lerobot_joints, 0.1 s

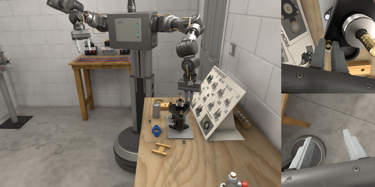R joints 125 34 -109 121 -55 9 -49, 508 -136 385, 28 33 -90, 77 -64 0, 56. L joints 97 46 -126 59 -65 19 -78, 578 545 150, 0 1 -100, -6 -100 -1, 12. Torso joints 893. Base. Camera 1542 676 630, -84 -35 -41, -37 93 -3
{"right_j1.pos": 124.7, "right_j2.pos": 34.2, "right_j3.pos": -109.5, "right_j4.pos": 121.0, "right_j5.pos": -55.4, "right_j6.pos": 8.7, "right_j7.pos": -49.1, "right_grip.pos": 51, "left_j1.pos": 96.8, "left_j2.pos": 45.9, "left_j3.pos": -126.1, "left_j4.pos": 58.7, "left_j5.pos": -65.0, "left_j6.pos": 19.4, "left_j7.pos": -77.7, "left_grip.pos": 11, "t1.pos": 892.9, "forward.pos": 0.0, "left.pos": 0.0, "turn_left.pos": 0.0}

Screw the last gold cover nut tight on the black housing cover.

{"right_j1.pos": 124.5, "right_j2.pos": 34.3, "right_j3.pos": -109.6, "right_j4.pos": 121.0, "right_j5.pos": -55.3, "right_j6.pos": 8.6, "right_j7.pos": -49.2, "right_grip.pos": 51, "left_j1.pos": 97.2, "left_j2.pos": 45.9, "left_j3.pos": -127.1, "left_j4.pos": 59.3, "left_j5.pos": -64.1, "left_j6.pos": 19.7, "left_j7.pos": -105.9, "left_grip.pos": 0, "t1.pos": 893.6, "forward.pos": 0.0, "left.pos": 0.0, "turn_left.pos": 0.0}
